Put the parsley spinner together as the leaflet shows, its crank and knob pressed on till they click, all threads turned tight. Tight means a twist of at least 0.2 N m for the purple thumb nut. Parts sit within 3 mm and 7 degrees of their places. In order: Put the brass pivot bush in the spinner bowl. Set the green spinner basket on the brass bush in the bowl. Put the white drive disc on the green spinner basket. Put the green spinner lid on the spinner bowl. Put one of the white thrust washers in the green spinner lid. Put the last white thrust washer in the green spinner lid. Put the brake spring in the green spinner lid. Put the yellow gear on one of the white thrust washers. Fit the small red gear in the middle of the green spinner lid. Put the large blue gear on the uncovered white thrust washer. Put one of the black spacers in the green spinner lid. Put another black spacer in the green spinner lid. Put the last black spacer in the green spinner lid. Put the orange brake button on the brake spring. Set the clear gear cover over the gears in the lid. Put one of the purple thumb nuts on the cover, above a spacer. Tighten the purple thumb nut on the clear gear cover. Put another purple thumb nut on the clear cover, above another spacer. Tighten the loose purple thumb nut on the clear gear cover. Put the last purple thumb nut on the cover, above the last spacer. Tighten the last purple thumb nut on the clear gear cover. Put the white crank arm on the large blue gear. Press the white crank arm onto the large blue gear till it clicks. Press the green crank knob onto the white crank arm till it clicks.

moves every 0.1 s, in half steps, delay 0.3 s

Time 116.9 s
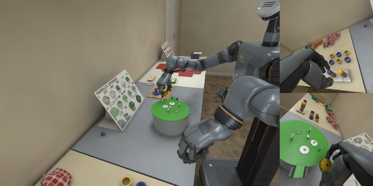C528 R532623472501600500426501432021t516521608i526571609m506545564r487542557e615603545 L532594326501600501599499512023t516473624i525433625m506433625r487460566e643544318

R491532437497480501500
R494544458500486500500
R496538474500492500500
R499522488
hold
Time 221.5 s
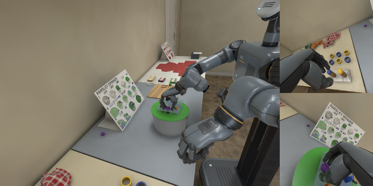C528 R531624432500600499415500553029t516524623i526570625m506569625r487542559e587596501 L532594326501600501599499512023t516473624i525433625m506433625r487460566e643544318

hold
Rr500500501
hold
R499500502500496500500
R497500501500474500500m500500499
R496500500500448500500e502488551
R497500501498424499500m500501500
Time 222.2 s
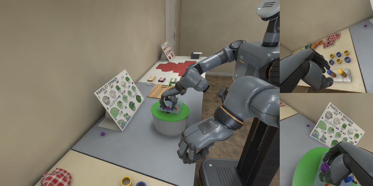C528 R531624432500600500415500553030t516523623i526570625m506570625r487540566e587596501 L532594326501600501599499512023t516473624i525433625m506433625r487460566e643544318

R499500502498406499500
R501502503500400500500m500502501e517484582
R500498500500398500500m500501500
R501498498498402499500
R501498498498408499500m500499500
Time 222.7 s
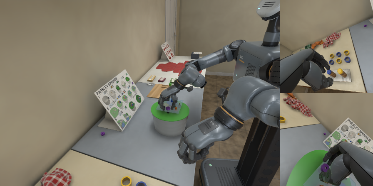C528 R531624432500600500401500512030t516523623i526570625m506570624r487540566e588594515 L532594326501600501599499512023t516473624i525433625m506433625r487460566e643544318

R500498500498414499500
R499498502498418499500
R500498500498422499500
R500498500498424499500
R500498500498424499500
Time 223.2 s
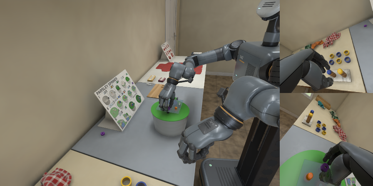C528 R531624432500600501435501424030t516523623i526570625m506570624r487540566e591588528 L532594326501600501599499512023t516473624i525433625m506433625r487460566e643544318

R501498498500422500500
R501498498500416500500
R500498500501412498500
R500500500501408498500
R500498500500406500500
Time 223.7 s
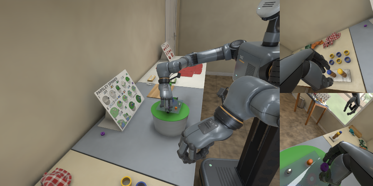C528 R531624432499600500501500400030t516523623i526570625m506570625r487540566e587583522 L532594326501600501599499512023t516473624i525433625m506433625r487460566e643544318

R502498501500418500500
R502498501503436499500e493462421
R502500501503464499500
R501500503502488501500
R500500504
